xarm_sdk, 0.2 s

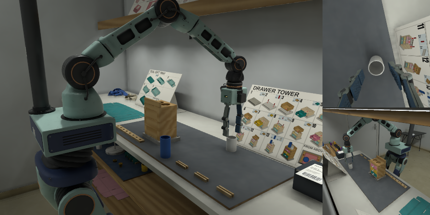R 613 -141 103, 1 0 -100, 100 0 1, 64. Base. Camera -213 -849 466, 53 81 -24, 83 -55 -1
arm.set_servo_cartesian([612.9, -141.0, 102.6, 179.7, 0.2, 90.2])
arm.set_gripper_position(397)
base.move(0.0, 0.0, 0.0)

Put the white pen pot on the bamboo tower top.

arm.set_servo_cartesian([612.8, -139.6, 77.6, 179.7, 0.2, 90.2])
base.move(-0.2, 0.2, 0.0)
